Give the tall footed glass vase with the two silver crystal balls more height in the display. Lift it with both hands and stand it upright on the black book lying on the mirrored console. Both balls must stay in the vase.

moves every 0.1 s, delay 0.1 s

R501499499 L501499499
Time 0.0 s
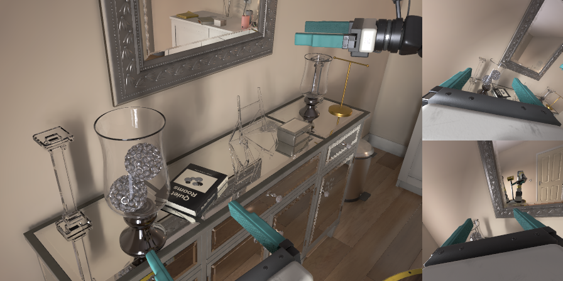C530 R547548455408507539539500592110e657514360 L492582334448507585583479552110e583513296

R499500499502500498500 L500499501498500502500
R496501498506500495493 L498499505494501506493
R490504498512499490500 L494499510488502512500
R485506497518497485486 L491499515482502517486
R481509496523496481500 L488499520476504522500
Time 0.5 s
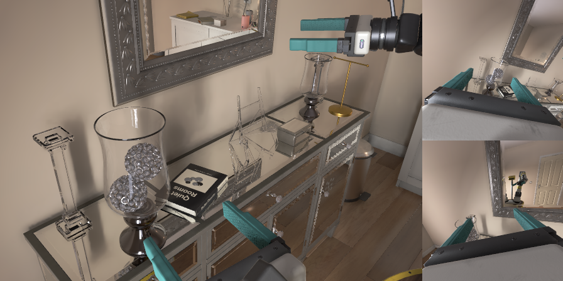C530 R544549455409512539537483592110e657514361 L489582338449512585585497552096e585513297

R477511495527495478487 L487499524472506525492
R474512494529493476500 L485499526470508527500
R474512495529491475492 L484499527470510528493
R476512495527490477500 L485499525472511526500
R477511495524490479500 L486499523474511523500e495500504
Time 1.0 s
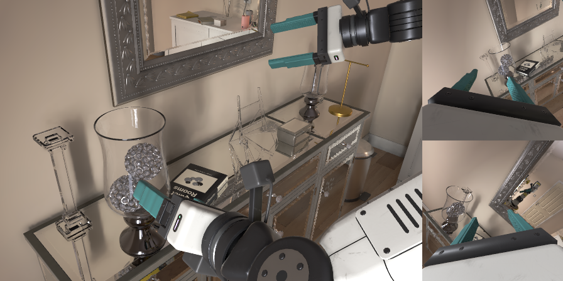C530 R530556453413532538505429570081e652514366 L481582352450532581576561523081e589513299

R478511495522490480492 L487499522476512521491
R479511496520489482500 L487499522477512519500
R480511495519488482500 L488499522479513518500
R479512495521486481491 L486500524478514519492
R474514494523484479500 L483501528475517522500
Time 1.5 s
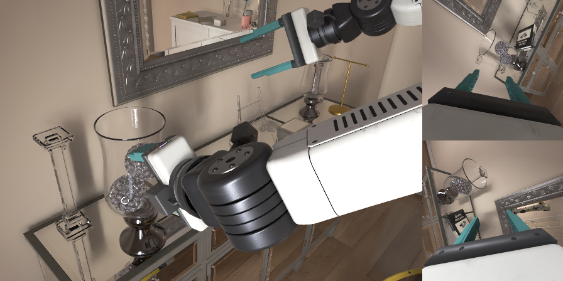C530 R517563450420548536463413533064e643514374 L473582365454548575546585473064e584513299

R471516494524482477491 L482501531473520522490
R470517494523480477500 L482501532473522521500
R470518494522479478500 L480500532475523521500
R468518493521478478500 L479500534476524520500
R465519492520477479500 L478501537475525519500
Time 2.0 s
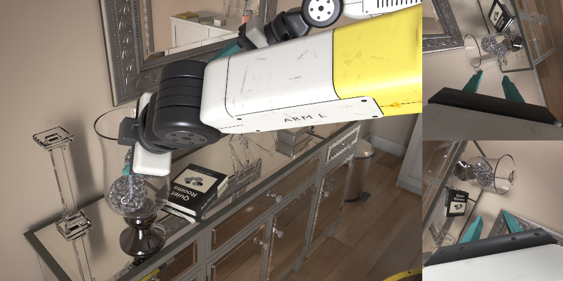C530 R500573448432565533427435477055e628518386 L462583383460565564490567426054e566515297

R461521492519475479500 L475503541475527518500
R460522493517476480500 L474504542477526516500
R463519493513481485500 L476505538482521513500
R470514494509486490500e461524514 L481504532488516509500
R479509495506491494500 L487503522493509505500
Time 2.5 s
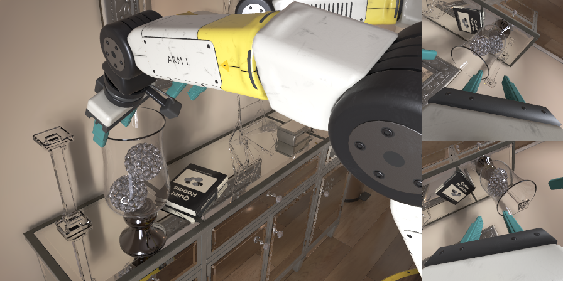C530 R478584444445578528431476432055e603529397 L448585406466578552440525424054e536526306

R488505497503496497500 L493502514497504503500
R496501498 L498500506
L501499501500500501500
hold
hold
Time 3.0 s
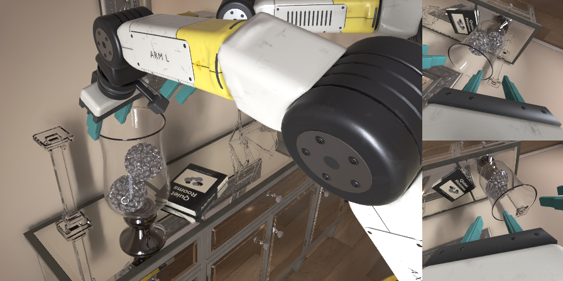C530 R473586443447580528434482427055e595534399 L445586412466579551434519427054e529531312

hold
L501499499
R502498499 L502498499
L503498499
hold
R502499500
hold
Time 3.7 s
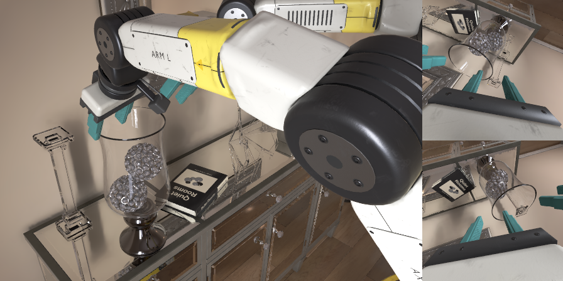C530 R473586443447580528434482427055e595533399 L445586411466579551434519427054e529531312

hold
R499503501 L500503502
R495508503 L497508506
R489516507 L494515512
R485523509 L491522517
R483525510 L490526518
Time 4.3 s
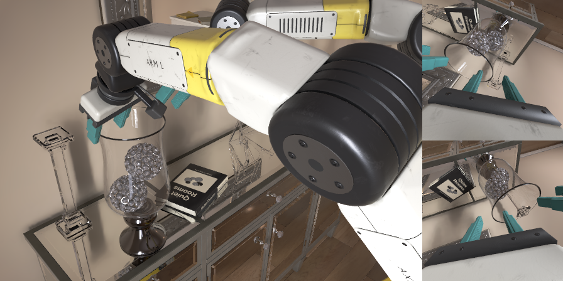C530 R469591445447580528434482427055e592536401 L443591415466579551434519427054e526533315

R484525509500500500460 L491525516500500500460
R488520507500500501460 L493519512500500500460
R492513504500500501460 L496513509500500500460
R497506502 L499506504
R500501501501500500460 L501501501500500501460
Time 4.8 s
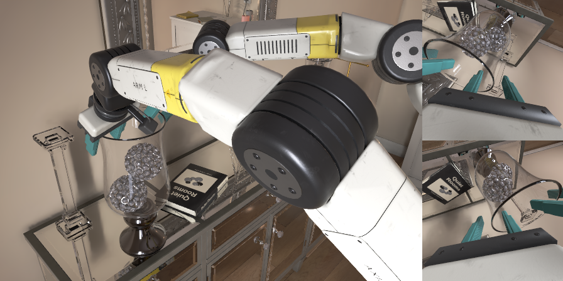C530 R462603449446580528434481427040e584544404 L438602423467580550434519427041e519540322

R502499500501500500471 L502499500500500501470
hold
L501499500
hold
L503499501501501500500
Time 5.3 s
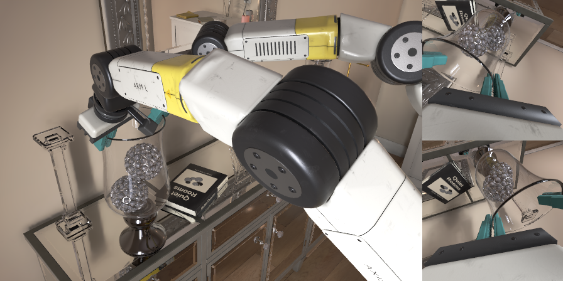C530 R462603449447580529433482428008e583545403 L437603422466580549435518426007e519540322

hold
hold
R501496499 L503496502
R501493499 L503493502
R501490499 L503489501
R501486497 L503486500
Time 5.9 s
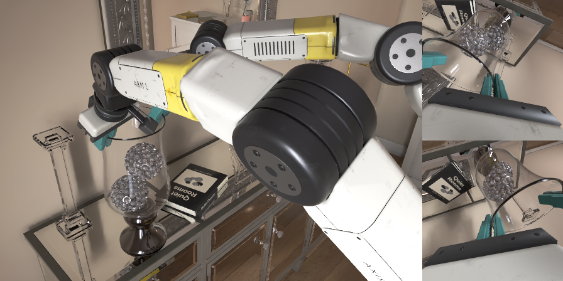C530 R462602450448580530433483428008e582545403 L437602423466580549436518426007e520540323

R502485497 L503484500
R501485498 L503484501
R501483498 L503484502
R502484498 L503485501
R502485498 L503485501
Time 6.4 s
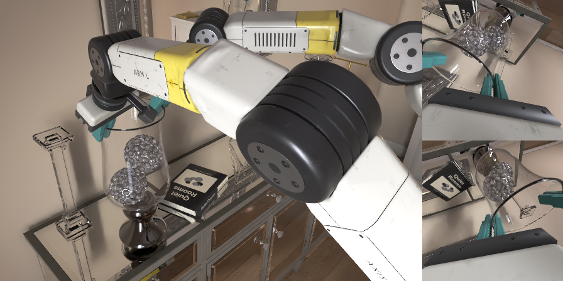C530 R462596450448580530432483428008e582544402 L437596422466580549435518426007e521539323

R501486498 L502487501
R501488499 L502488502
R501489498 L502490501
R501490498 L503491501
R502491498 L503491501
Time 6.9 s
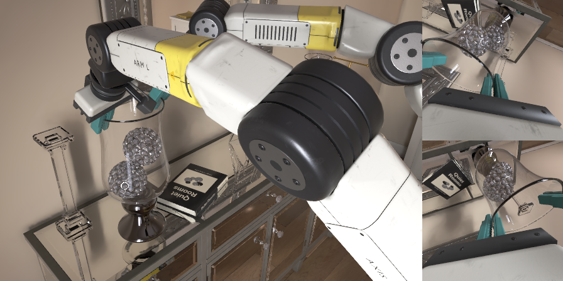C530 R462591450448580530432483428008e582544402 L437592422466580549435518426007e521539323

hold
R501495498
hold
hold
R503496500 L505496503
R505495503 L506496506
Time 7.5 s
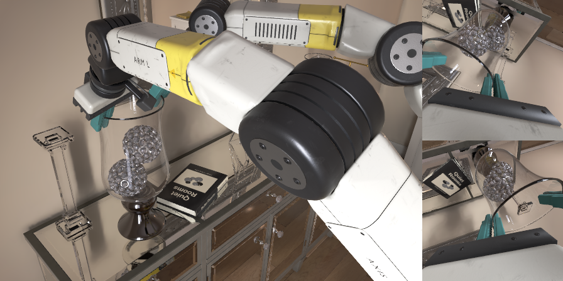C530 R462590450448580530433483428008e582544401 L437591423466580549435518426007e521539323

R506495505 L508495508
R507495506 L508496509
R507495507 L509495510
R508495508 L509495511
R508495509 L510495512
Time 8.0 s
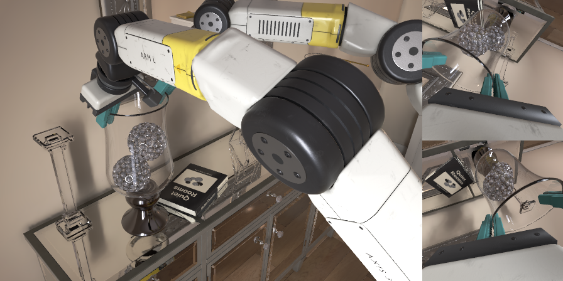C530 R464590454448580530433483428008e583544403 L440590426465580549436518426007e522539326

R509495510 L510496513
R510495511 L511495514
R510494511 L512495515
R511495512 L512494515
R511495513 L513495515
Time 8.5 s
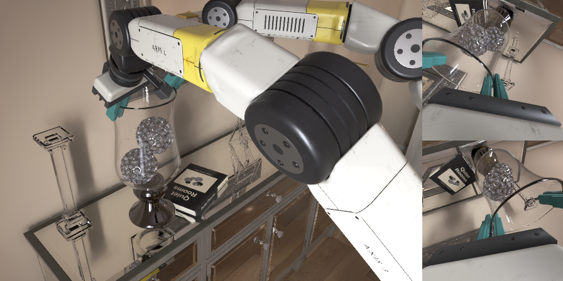C530 R468589460448580530433483428008e586544406 L444589433465580549435518426007e523539330

R511496513 L512495516
R511496513 L512495516
R510496513 L512496515
R510496513 L512496515
R511497513 L512496516
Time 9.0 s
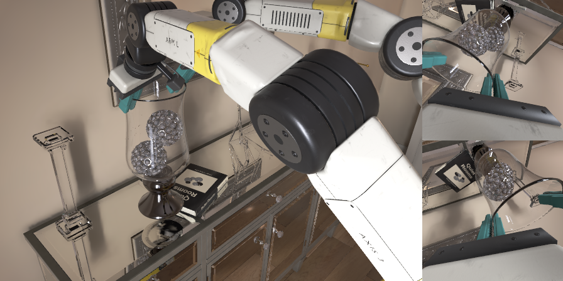C530 R474588469447580530433483428008e589544410 L449588442465580549436518426007e525540336

R510497513 L512496515
R510497513 L512496515
R510497512 L512496515
R511497513 L512497515
R511497513 L512497515
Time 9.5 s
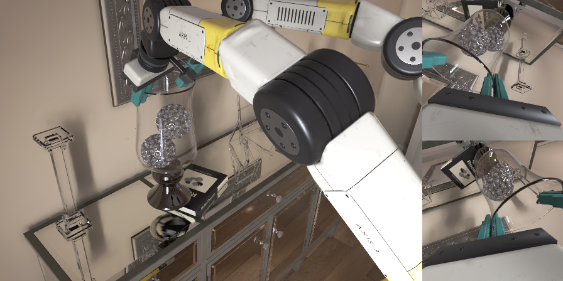C530 R479588477447580530433482428008e592545413 L454588450465580549436517426007e527542342

R510497512 L512497515
R510497512 L512497515
R510497512 L512497515
R510497513 L512497515
R510497512 L511496515
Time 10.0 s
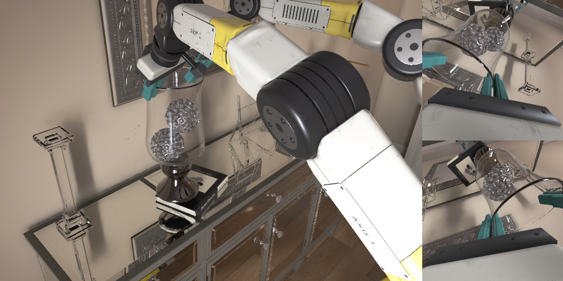C530 R484588486448580530433483428008e593547417 L460588458465580549436518426007e529544349

R510498512 L512497515
R510498512 L512498514
R510499512 L511498514
R510499512 L511499514
R510500511 L511500514
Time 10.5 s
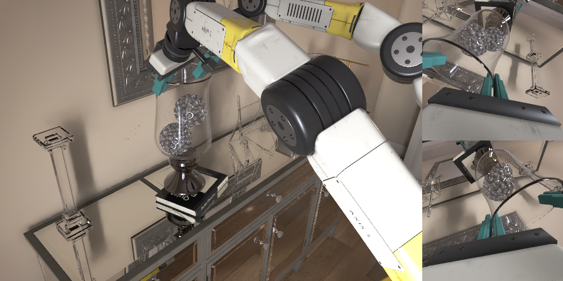C530 R489588494447580530433482428008e595550421 L465588467465580549436517426007e531548356

R509501510 L511501513
R508502509 L510502511
R507504506e500514512 L508503509
R506506504e500513511 L507505507
R504507501 L505506503
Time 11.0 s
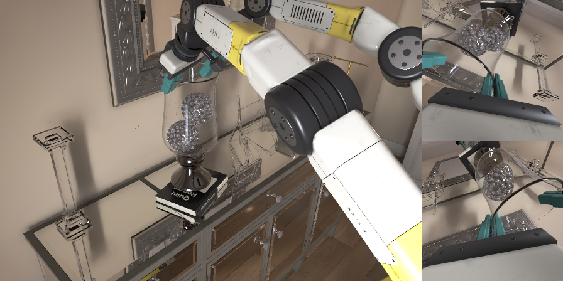C530 R494591501447580530433483428008e596553425 L469591474465580549436518426007e533552362

R502507498 L504506501
R501506496 L503505499
R501505496 L502504499
R500503496 L502503499
R500502496 L502501498
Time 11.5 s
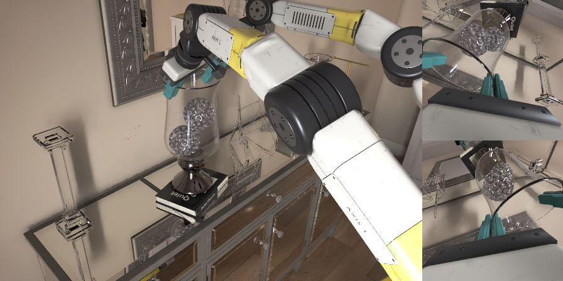C530 R494595503447579530433482428008e599553426 L470596476465580549435517426007e533552363

L502499498
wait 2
R500501496499498501540 L502500499501502499540
R500500496499498501540 L502499499501502499540
R500500496499498501540 L502499499501502499540
R500500496499498501540 L502499499501502499540
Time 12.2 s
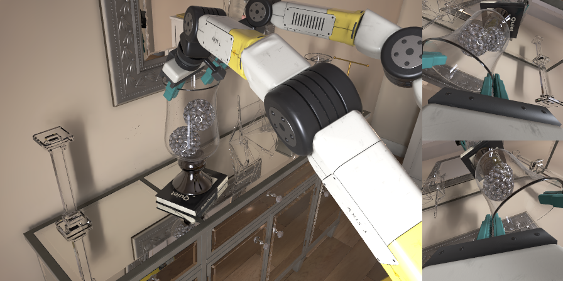C530 R494596503447580530433483428008e598553426 L470596476465580549436518426007e533552363

R500500496499498501540 L501500498501502500539
R502501499499499500533 L499501497500501500500
hold
R501500498 L501499498
R505494496 L503493494
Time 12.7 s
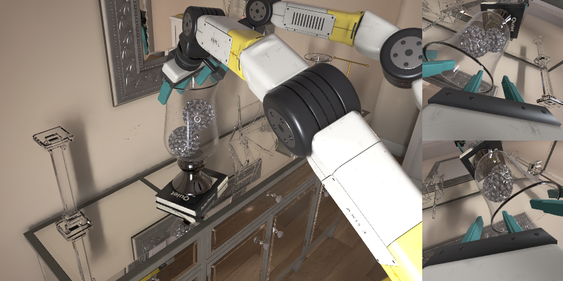C530 R494596502447580528434482427053e598554427 L470596476466580550434518427053e532552362

R510487494500500500521 L506486490500500500522
R516477490 L510477484
R522470487500500500536 L514471479500500500536
R529466484 L518467471
R535468481 L521468466e508472467
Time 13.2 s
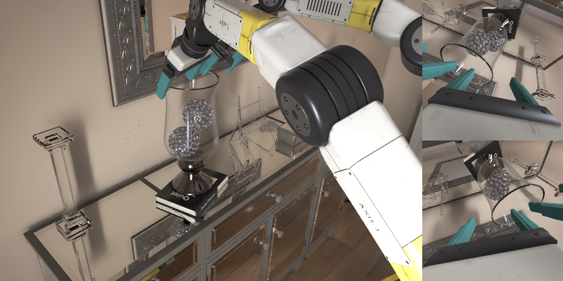C530 R502585498446580528434482427106e605546424 L475585468466579550434518427107e535544356

R541476478 L524476460
R544485476 L524486456
R541492477 L523492458
R535495480 L520495464
R525497486 L513497474
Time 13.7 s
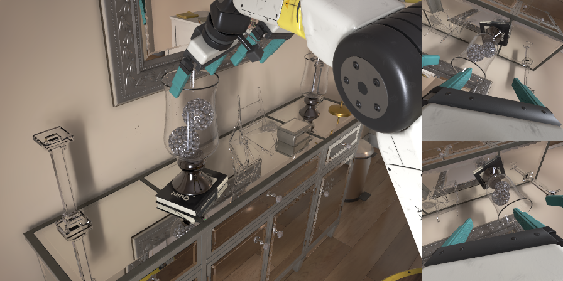C530 R524575486446579529434482427110e626529411 L488575447466579551434518427110e544526332

R517498491 L509498484
R508499495 L504499492
hold
hold
hold
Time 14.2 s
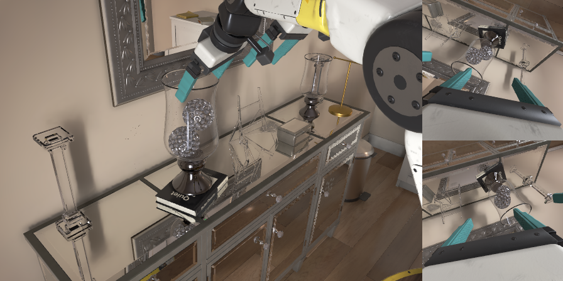C530 R530575483446580528434481427110e633525405 L491575441466580550434518427110e548522325

hold
hold
R501499498
L501500499
hold
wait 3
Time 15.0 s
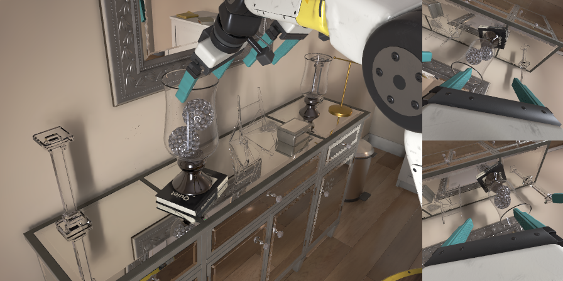C530 R530575483447580528434481427110e633525405 L491575441466580550434518427110e548522325

hold
hold
hold
hold
